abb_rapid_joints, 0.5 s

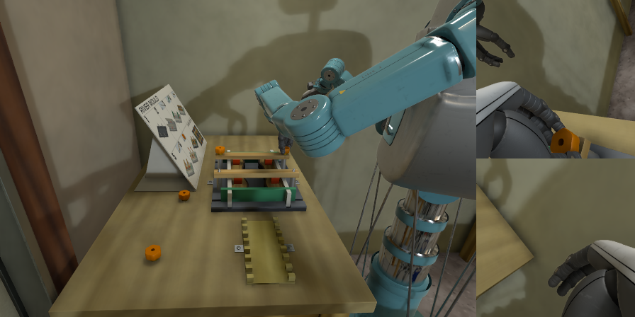R joints 15 7 -11 124 -24 -110 45, 429 -277 148, 0 -1 -100, 69 -73 1, 47, tips 15 15 124, 21 78 125, 4 78 126. L joints 54 20 -64 85 79 -68 -47, 431 3 98, 0 -1 -100, 13 99 -1, 24, tips 21 -26 124, 21 -68 125, 4 -63 124. Torso joints 383. Base. Camera 186 809 431, 42 -81 -41, -88 -47 2
T_ROB_R: MoveAbsJ [15.0,6.8,-10.8,124.1,-24.1,-110.2,44.5], vmax, fine, tool0;
T_ROB_R: g_MoveTo 47.3;
T_ROB_R: Set_thumb [15.0,15.5,124.0];
T_ROB_R: Set_index [21.3,78.0,125.4];
T_ROB_R: Set_middle [3.9,77.7,125.7];
T_ROB_L: MoveAbsJ [54.4,20.0,-63.9,85.0,78.6,-68.2,-47.1], vmax, fine, tool0;
T_ROB_L: g_MoveTo 24.2;
T_ROB_L: Set_thumb [21.3,-26.2,123.8];
T_ROB_L: Set_index [21.0,-67.9,125.5];
T_ROB_L: Set_middle [4.1,-63.0,124.0];
Set_torso [383.0];
Set_base [0.0,0.0,0.0];

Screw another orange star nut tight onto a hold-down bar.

T_ROB_R: MoveAbsJ [14.9,6.8,-10.9,124.2,-24.1,-110.3,44.5], vmax, fine, tool0;
T_ROB_R: g_MoveTo 47.8;
T_ROB_R: Set_thumb [14.5,15.4,124.0];
T_ROB_R: Set_index [20.7,78.2,125.3];
T_ROB_R: Set_middle [3.8,77.8,125.6];
T_ROB_L: MoveAbsJ [56.8,16.9,-64.7,78.3,84.7,-73.8,-60.5], vmax, fine, tool0;
T_ROB_L: g_MoveTo 7.7;
T_ROB_L: Set_thumb [17.5,-53.8,113.1];
T_ROB_L: Set_index [20.4,-45.7,117.0];
T_ROB_L: Set_middle [4.3,-56.0,121.2];
Set_base [0.0,-0.1,0.0];
